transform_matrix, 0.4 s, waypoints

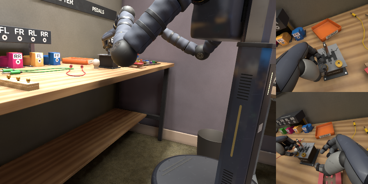R 563 40 894, -33 75 -58, 91 41 0, 17, tips 15 25 125, 15 69 125, 6 44 74, -10 40 66, -21 39 60. L 527 210 845, 18 -29 -94, -86 -51 -1, 0, tips 18 -41 119, 15 -68 126, 6 -44 74, -10 -41 66, -22 -39 59. Base. Camera -369 846 882, 71 -67 -22, -67 -74 7
right matrix: -0.237 0.913 -0.331 0.563 0.524 0.407 0.748 0.040 0.818 0.004 -0.575 0.894; gripper: 0.017; thumb: 0.015 0.025 0.125; index: 0.015 0.069 0.125; middle: 0.006 0.044 0.074; ring: -0.010 0.040 0.066; little: -0.021 0.039 0.060
left matrix: 0.474 -0.862 0.181 0.527 -0.811 -0.507 -0.292 0.210 0.343 -0.008 -0.939 0.845; gripper: 0.000; thumb: 0.018 -0.041 0.119; index: 0.015 -0.068 0.126; middle: 0.006 -0.044 0.074; ring: -0.010 -0.041 0.066; little: -0.022 -0.039 0.059
base: 0.000 0.000 0.000

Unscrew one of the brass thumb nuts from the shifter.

right matrix: -0.237 0.913 -0.331 0.562 0.524 0.407 0.749 0.039 0.818 0.004 -0.575 0.894; thumb: 0.015 0.024 0.125; index: 0.015 0.069 0.126; little: -0.022 0.039 0.060
left matrix: 0.262 -0.962 0.079 0.519 -0.905 -0.273 -0.325 0.204 0.334 0.014 -0.942 0.831; gripper: 0.047; thumb: 0.008 0.006 0.123; little: -0.021 -0.039 0.059
